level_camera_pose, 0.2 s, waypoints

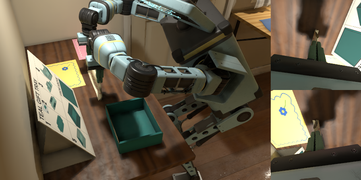R -220 715 1106, -7 100 -3, 94 8 33, 2. L -148 715 905, -7 100 -3, -94 -8 -33, 2. Base. Camera 823, 1 65 76, 100 -2 0
R445679526493600497594508533002 L463679476493600497406492467002 B500500500

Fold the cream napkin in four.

R447681528487599496593513533002 L465681477488599495406487467003
